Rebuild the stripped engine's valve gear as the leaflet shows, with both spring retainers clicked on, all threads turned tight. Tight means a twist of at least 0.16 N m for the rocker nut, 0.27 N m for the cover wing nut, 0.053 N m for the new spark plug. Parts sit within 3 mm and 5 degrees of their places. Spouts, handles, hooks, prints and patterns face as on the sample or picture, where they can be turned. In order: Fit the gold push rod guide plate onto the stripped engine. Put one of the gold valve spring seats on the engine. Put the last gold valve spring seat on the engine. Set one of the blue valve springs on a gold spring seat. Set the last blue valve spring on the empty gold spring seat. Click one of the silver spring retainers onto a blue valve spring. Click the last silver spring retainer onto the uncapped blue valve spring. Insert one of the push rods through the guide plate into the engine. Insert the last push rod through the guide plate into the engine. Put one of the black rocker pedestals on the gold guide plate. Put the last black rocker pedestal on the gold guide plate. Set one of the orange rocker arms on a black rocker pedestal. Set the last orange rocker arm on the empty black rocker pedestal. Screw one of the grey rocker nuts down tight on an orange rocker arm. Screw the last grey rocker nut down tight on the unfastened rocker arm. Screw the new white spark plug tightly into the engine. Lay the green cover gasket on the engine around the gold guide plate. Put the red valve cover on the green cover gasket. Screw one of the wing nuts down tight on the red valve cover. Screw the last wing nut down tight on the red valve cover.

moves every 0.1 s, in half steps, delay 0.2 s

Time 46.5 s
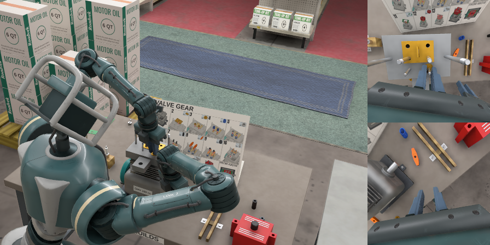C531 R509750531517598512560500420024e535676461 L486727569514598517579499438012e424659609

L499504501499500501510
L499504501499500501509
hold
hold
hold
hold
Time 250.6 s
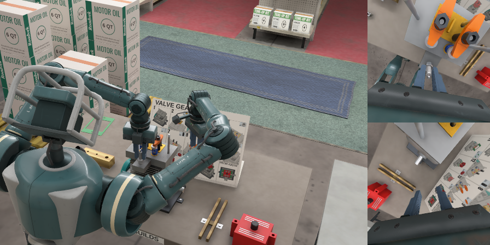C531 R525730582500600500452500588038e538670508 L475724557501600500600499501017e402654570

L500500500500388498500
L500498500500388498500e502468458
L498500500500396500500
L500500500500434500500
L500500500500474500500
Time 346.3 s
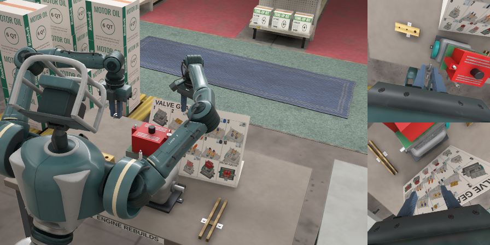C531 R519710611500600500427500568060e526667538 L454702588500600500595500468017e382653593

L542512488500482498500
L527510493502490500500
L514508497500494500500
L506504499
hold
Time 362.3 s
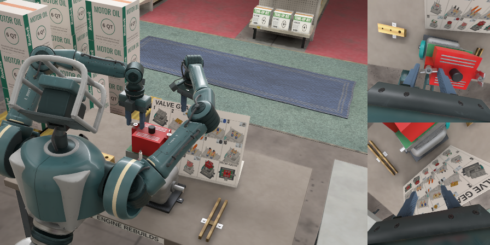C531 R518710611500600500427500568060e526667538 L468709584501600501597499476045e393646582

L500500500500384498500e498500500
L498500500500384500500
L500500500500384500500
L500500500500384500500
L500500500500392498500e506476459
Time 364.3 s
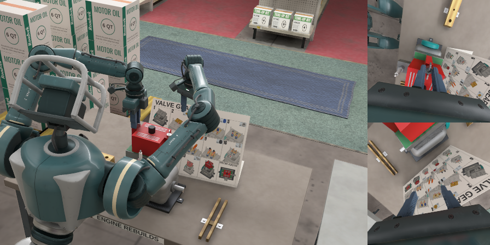C531 R519710611500600500427500568060e526667538 L468709584501600500553499585017e393644580

L500502498500618500500e498530535
L500502498500616500500
L500502498500616502500
L500502498500618502500e503532528
L500502498499618502500
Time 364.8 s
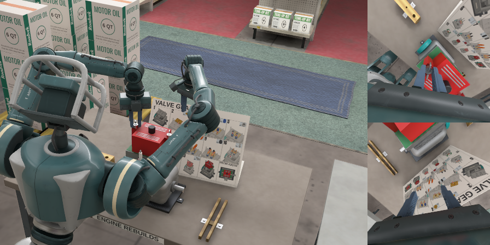C531 R519710611500600500427500568060e526667537 L468709584501600501600499497017e392652589

L500502498499618502500e504530524
L500502498500616502500
L500502498500618502500
L500502498500618502500e507530519
L500502498500618502500
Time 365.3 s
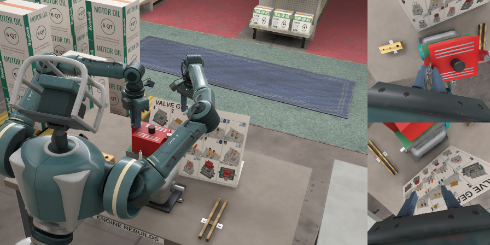C531 R519710611500600500427500568060e526667538 L468709584501600501547500412017e393661596

L500502498500616502500e508526515
L500502498500616502500
L500502498500616502500e507526513
L500502498500616502500
L500502498500616502500e506524509
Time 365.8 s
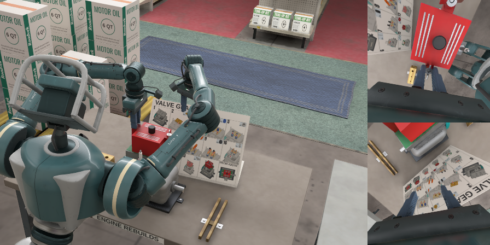C531 R519710611500600500427500568060e526667538 L468709584501600500447501415017e395668600

L500502498500618500500
L500502498500618500500
L500502498500616502500e502504501
L500502498500616502500e500496498
L500502498500616502500e498494499
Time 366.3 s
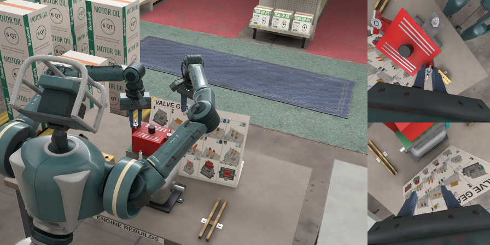C531 R519710611500600500427500568060e526667538 L468709584501600500400501504017e397673602

L500502498500616502500e500500500
L500502498500616502500e502506501
L501502498500618502500
L501502498500618502500e510522506
L501502498500608502500
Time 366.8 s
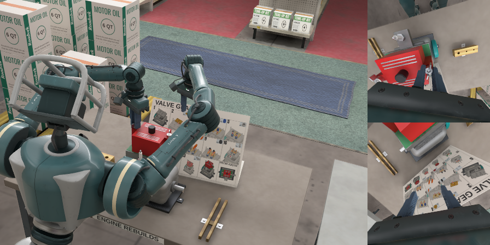C531 R519710611500600500427500568060e526667538 L468709584501600501453500588017e397674602

L501502498500570500500
L501502498500528500500
hold
hold
L501502498500500500528
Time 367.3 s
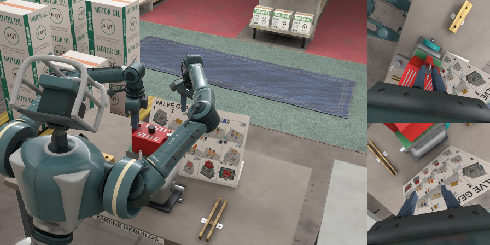C531 R518710611500600500427500568060e526667538 L468709584501600501514499599017e398677603

hold
hold
L500500500500498500500
hold
hold
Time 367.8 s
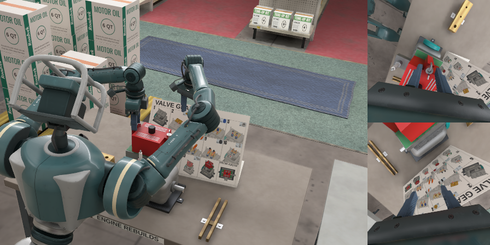C531 R519710611500600500427500568060e526667538 L468709584501600501515499599042e398677603

L500500500500492500500
L500500500500454500500e495488497
L500500500500412500500
L500498502500388498500e490476494
L500500502500384498500
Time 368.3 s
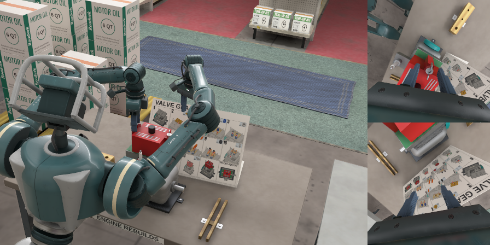C531 R519710611500600500427500568060e526667538 L468709584501600500492500600045e398675602

L498500500500384500500e492476492
L500500498500384500500
L500500500500384500500e491474490
L500500500500384498500
L500500500500384498500e491472488
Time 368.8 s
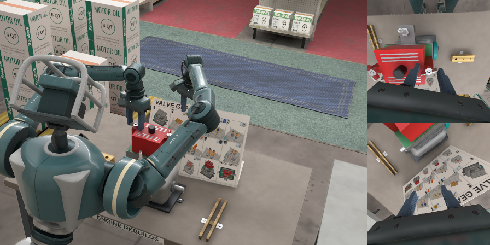C531 R519710611500600500427500568060e526667538 L468709584501600500410501544045e395669600

L500500500500384500500
L500500500500384500500e494472483
L500500500500384500500
L500498500500384500500e493470481
L500500500500384498500
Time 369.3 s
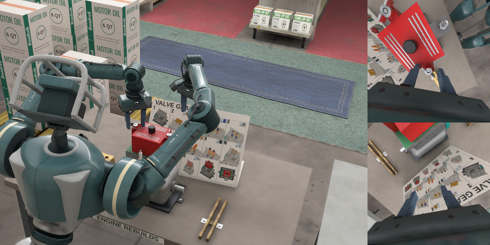C531 R519710611500600500427500568060e526667538 L468710584501600501417501444045e394662597

L500500500500384498500e495468479
L498500500500384500500
L500498500500384500500e498468474
L500500500500384498500
L500500500500384498500e497468472
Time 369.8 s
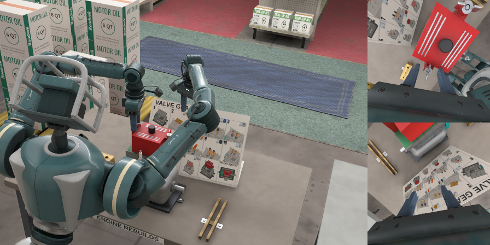C531 R519710611500600500427500568060e526667538 L468709584501600501508501400045e393654591

L500500500498384500500
L500500500500384500500e502468465
L500500500500384498500
L500498500500386498500e499488486
L500500500500384500500e500500500
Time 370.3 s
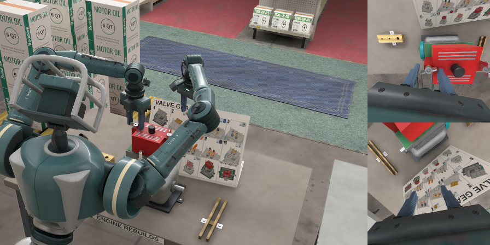C531 R519710611500600500427500568060e526667538 L468709584501600501590500457045e393646583

L500502502500384500500e501504504
L500500500500384500500e499502502
L500500500500386498500
L500500500500386498500
L500500498500384500500
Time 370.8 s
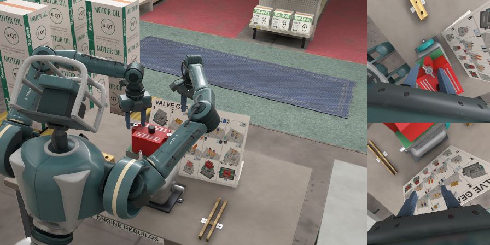C531 R519710611500600500427500568060e526667538 L468709584501600500583499556045e393646582

L500498500500392500500
L500498500500430500500
hold
L500500500500496500500
L500500500500500500460
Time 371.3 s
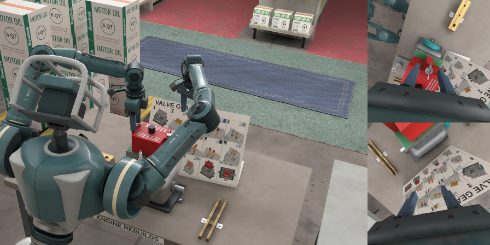C531 R519710611500600500427500568060e526667538 L468709584501600500514500599045e394642576

L500500500500500500460
L500500500500500500460
L500500500500500500465
hold
hold
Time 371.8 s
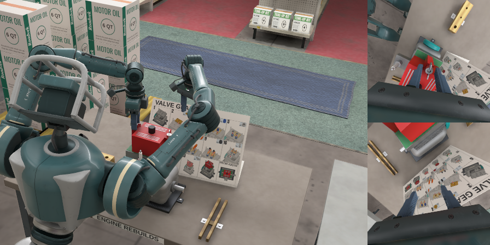C531 R519710611500600500427500568060e526667538 L468709584501600500514500599022e394642576

L500500498500508500500
L500502498500548500500e497508513
L500502498500590500500
L500502498500612500500e493526539
L500502498500618500500
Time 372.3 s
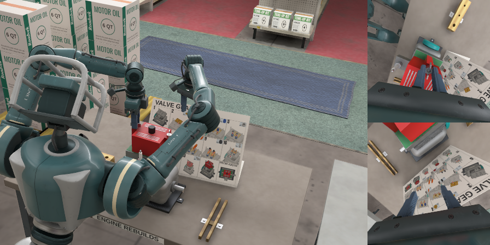C531 R519710611500600500427500568060e526667538 L468709584501600501535499594017e393644579

L500502498500618500500e496530536
L500502498500618502500
L500502498500618502500
L500502498499618502500e501532531
L500502498499618502500
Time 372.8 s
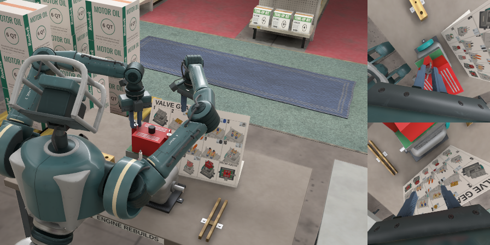C531 R519710611500600500427500568060e526667538 L468709584501600501598499518017e392652589

L500502498499618502500e504530526
L500502498500616502500
L500502498500616502500
L500502498500616502500e507530519
L500502498500618502500
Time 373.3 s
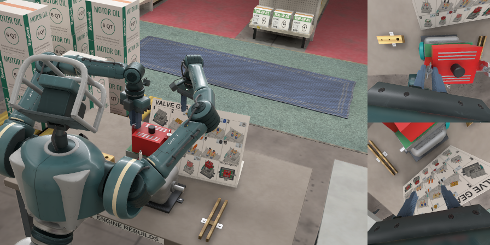C531 R519710611500600500427500568060e526667538 L468709584501600501564500423017e393660596

L500502498500616502500e508526515
L500502498500616502500
L500502498500616502500
L500502498500618502500e509526510
L500502498500616502500
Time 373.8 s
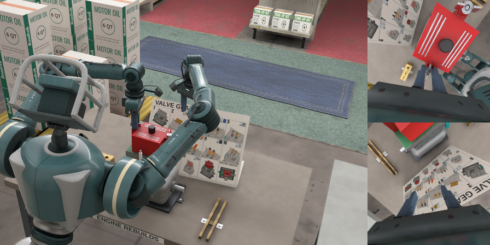C531 R519710611500600500427500568060e526667538 L468709584501600500466501406017e395668600

L500502498500616502500
L500502498500616502500e508522508
L500502498500616502500e502506501
L500502498500618502500e500496498
L500502498500616502500
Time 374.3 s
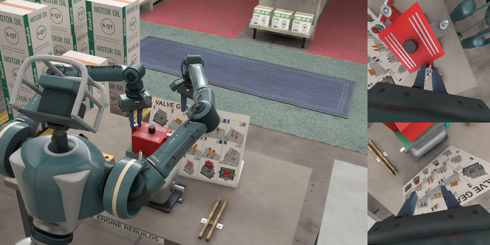C531 R518710611500600500427500568060e526667538 L468709584501600500402501483017e396672602

L500502498500616502500e502500500
L500502498500618502500e502500500
L500502498500618502500
L500502498500616502500e508522506
L500502498500616502500
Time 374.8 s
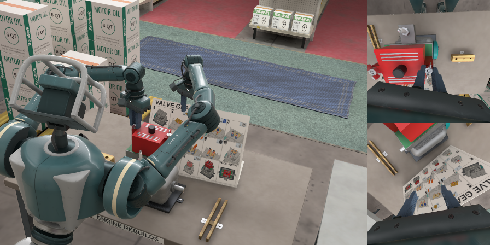C531 R519710611500600500427500568060e526667538 L468709584501600500436501577017e397674602

L501502498500608502500e509514502
L501502498500570502500
L501502498500528500500
hold
hold
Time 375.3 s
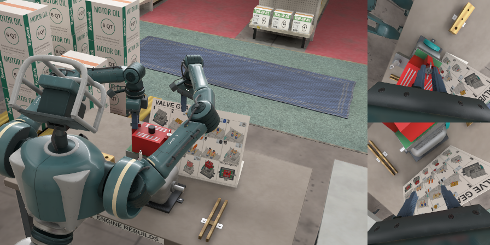C531 R518710611500600500427500568060e526667538 L468709584501600500513500599017e398677603

L501502498500500500528
hold
hold
L500500500500498500500
hold
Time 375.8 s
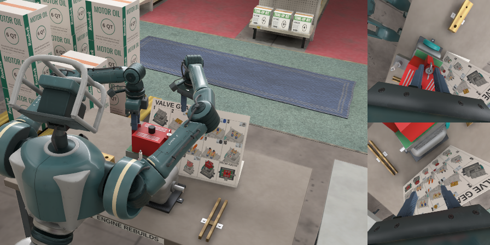C531 R519710611500600500427500568060e526667538 L468710584501600500515500599035e398677603

hold
L500500500500492500500
L500500500500454500500
L500500500500412500500
L498498500500388500500e485462489
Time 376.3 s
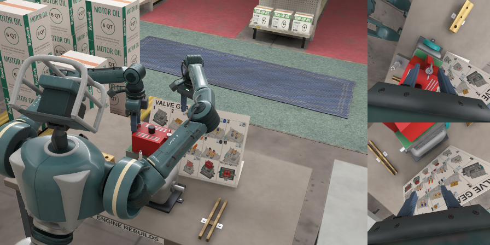C531 R519710611500600500427500568060e526667538 L468710584501600500509500600045e398677603

L499500502500384498500e482450484
L500498500501384498500
L500500500500384500500e493472487
L500500500500384500500
L500500500500384498500e493472487
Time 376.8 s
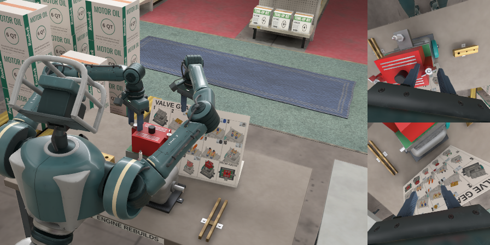C531 R519710611500600500427500568060e526667538 L468710584501600501421500562045e395668600

L500500500500384498500
L500500500500384500500e494470483
L500500500500384500500
L500500500500384500500
L500500500500384498500
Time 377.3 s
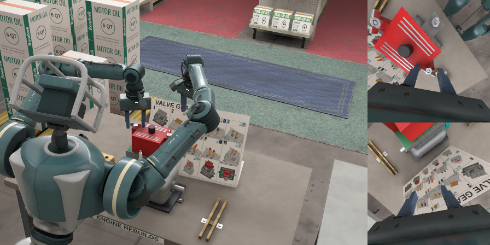C531 R519710611500600500427500568060e526667538 L468710584501600501407501462045e393661596

L500500500500384498500e496476483
L500498500500384500500
L500500500498384500500e498468474
L500500500500386498500
L498500500500386500500e497468470
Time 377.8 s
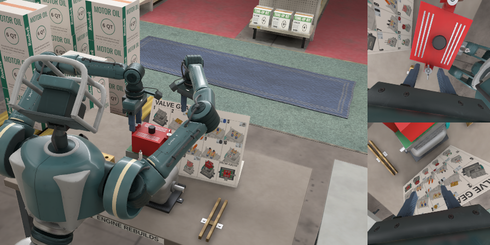C531 R519710611500600500427500568060e526667538 L468710584501600501487501401045e393654591

L500500500500384500500
L502498500500384498500e502470467
L500500500500384498500
L498500500500384500500e501490487
L500500500500384500500e500502502
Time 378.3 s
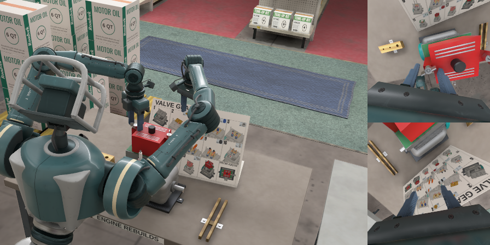C531 R519710611500600500427500568060e526667538 L468710584501600501579499439045e392646583

L500500502500384500500e500500502
L500500500500384498500e500498498
L500500498500384498500e498500500
L500500500500384500500
L500500500500384500500
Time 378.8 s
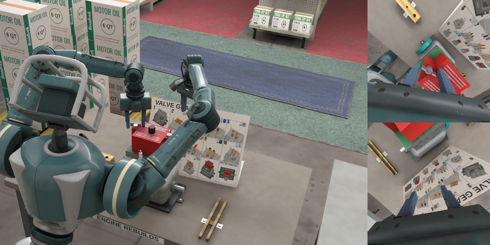C531 R519710611500600500427500568060e526667538 L468710584501600501592499538045e393646583

L500500500500384500500
L500500500500392498500e505474460
L500500500500430498500
hold
hold
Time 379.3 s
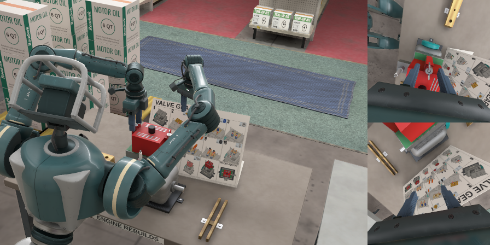C531 R519710611500600500427500568060e526667538 L468710584501600500518499598045e394641575

L500500500500500500460
L500500500500500500460
L500500500500500500460
L500500500500502500467
hold
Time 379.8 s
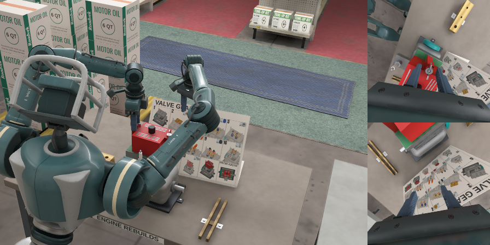C531 R519710611500600500427500568060e526667538 L468710584501600500513499599028e394641575

hold
L500500498500508500500
L500500498500544500500
L500500498500586502500e495520532
L500500498500608502500
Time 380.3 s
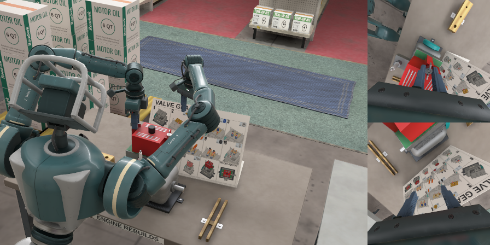C531 R519710611500600500427500568060e526667538 L468710584501600501519499598017e393642576

L500500498500614502500e495528538
L500500498500614500500
L500500498498614500500e498528533
L500500498499612502500
L500500498500612502500
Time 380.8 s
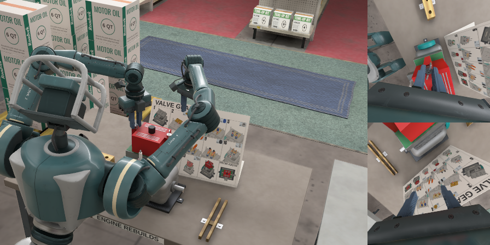C531 R519710611500600500427500568060e526667538 L468710584501600501591499541017e392649586

L500500498500612502500e503530528
L500500498500614502500
L500500498500614502500e504530524
L500500498499614502500
L500500500498612500500e505528519
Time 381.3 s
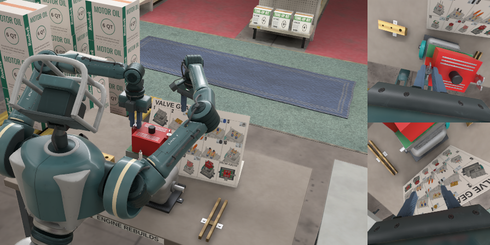C531 R519710611500600500427500568060e526667537 L468710584501600501583500444018e393657593

L502500500500604500500
L502500500500568500500
L501500498500530500500
hold
hold
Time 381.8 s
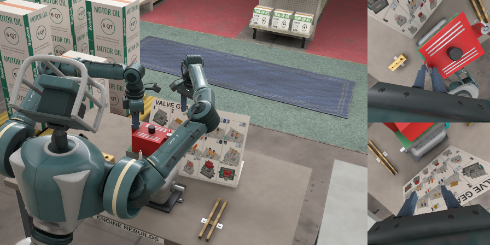C531 R519710611500600500427500568060e526667538 L468710584501600500520500402017e394662597

L500500498500504500510
L500500498500504500509
hold
hold
hold
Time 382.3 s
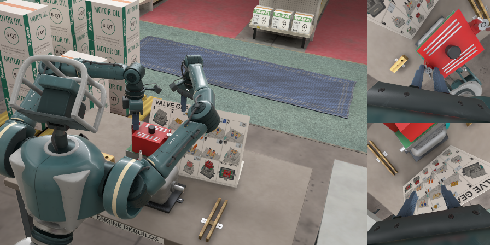C531 R519710611500600500427500568060e526667538 L468710584501600500517500401026e394662597

hold
L500488500
L502472501
L508450508
L512432516500500500535
L514418517e520472470
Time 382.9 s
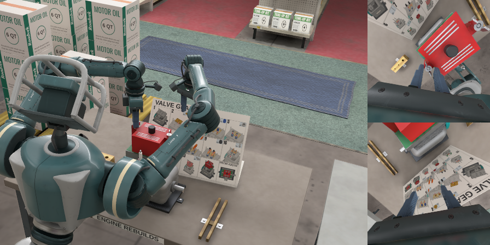C531 R519710611500600500427500568060e526667538 L468704585501600500517500401026e394661595

L511414512e520468464
L500420500
L491432490
L486452485
L488472484
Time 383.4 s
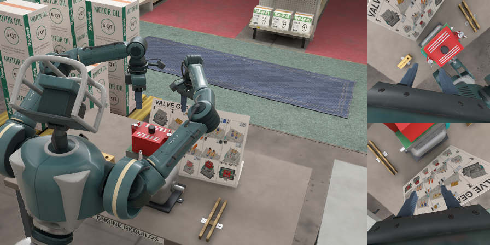C531 R519710611500600500427500568060e526667538 L469684586501600500517500401061e398654588

L491488490
hold
hold
hold
hold
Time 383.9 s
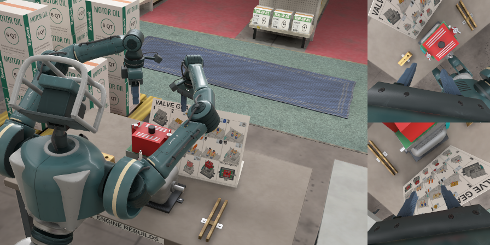C531 R519710611500600500427500568060e526667538 L467680584501600500517500401061e397652587

hold
hold
hold
hold
hold
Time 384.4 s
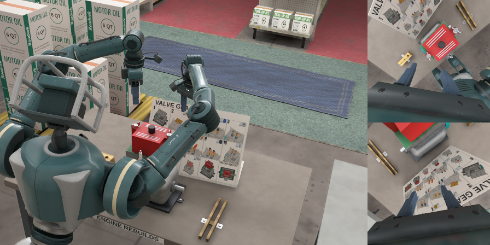C531 R519710611500600500427500568060e526667538 L468680584501600500517500401061e397652587

hold
hold
hold
hold
hold
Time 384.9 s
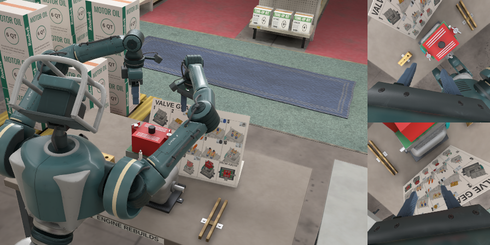C531 R519710611500600500427500568060e526667538 L468680584501600500517500401061e397652587

done
